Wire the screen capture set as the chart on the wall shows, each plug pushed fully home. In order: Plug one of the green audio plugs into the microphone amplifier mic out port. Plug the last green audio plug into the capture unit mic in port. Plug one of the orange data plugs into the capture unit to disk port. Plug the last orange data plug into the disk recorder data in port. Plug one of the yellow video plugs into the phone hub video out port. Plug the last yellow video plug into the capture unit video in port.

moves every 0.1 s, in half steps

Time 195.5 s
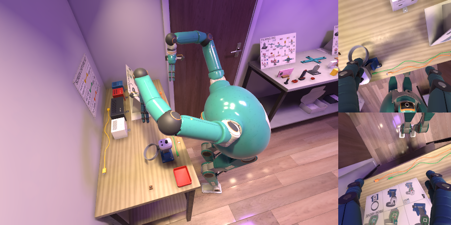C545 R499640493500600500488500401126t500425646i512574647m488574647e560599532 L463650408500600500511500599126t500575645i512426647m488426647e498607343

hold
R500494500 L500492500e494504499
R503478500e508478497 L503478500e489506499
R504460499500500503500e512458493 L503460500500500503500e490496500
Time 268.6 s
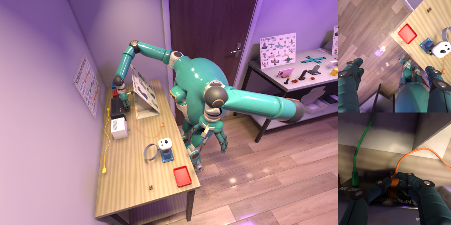C545 R403698475500600497543497410009t500485644i512511646m488512646e430606536 L536637344499600500416499554126t500575645i512426647m488426647e605604350

R486500496
R490500497498502501500
R495500497
R496500498500500500500
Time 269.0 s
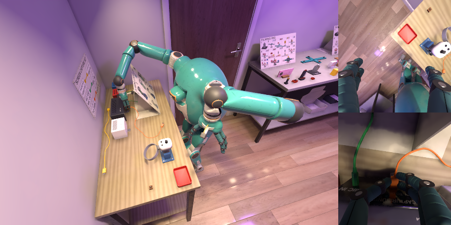C545 R403698475500600496543497410009t500485644i512511646m488512646e430605537 L535637344499600500416499554126t500575645i512426647m488426647e605604350

R499500498
R502500499
R503500500
Rt500513495e502494496
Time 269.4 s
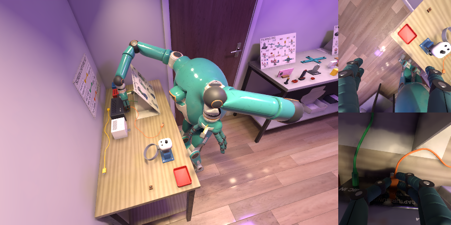C545 R403698475500600496543497410009t500485644i512511646m488512646e431605537 L535637344499600500416500554126t500575645i512426647m488426647e605604350

Rt500509497i500493498m500491497
Ri500493497
Rt500511496i500492497m500490496
hold
Rt500510496i500493497m500491497
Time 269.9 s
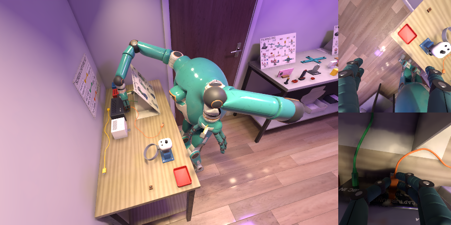C545 R403698475500600496543497410010t500484645i512510646m488512647e431604537 L535637344499600500416500554126t500575645i512426647m488426647e605604350

Rt500506498i500498499m500496498
Rt500498500i500506500m500504500
Rt500494501i500510501m500508500
Ri500510501m500508500
Rt500495500i500506500
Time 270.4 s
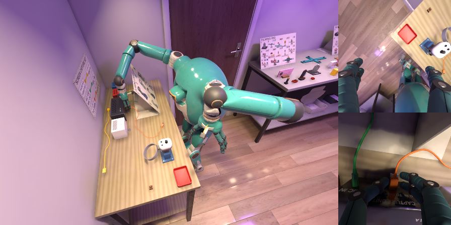C545 R403698475500600496543497410021t500480646i512518647m488518646e431604537 L535637344499600500416500554126t500575645i512426647m488426647e605604350

Rt500498500i500502500
Rm500501500
R500498500t500501500
R503488500
R507476502
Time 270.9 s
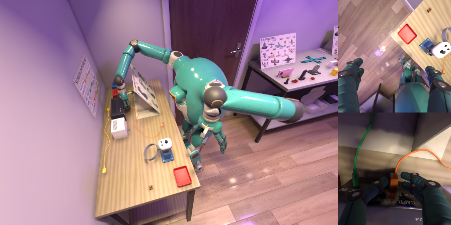C545 R404697475500600496543497410025t500478645i512521647m488521647e431604537 L535637344499600500416500554126t500575645i512426647m488426647e605604350

R507460502
R510456497502504499500t500498500i500501500m500501500
R517472476502518499500
R526490449504530499500e493484452
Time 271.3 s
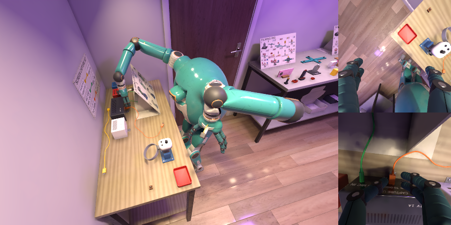C545 R406690474500600497538497408027t500477645i512521647m488521647e432600538 L535637344499600500416500554126t500575645i512426647m488426647e605604350

R534498424507540499500i500501500e487484423
R537496409506548501500e490484411
R534496411503554500500e494490415
R529496418500560500500e500490423
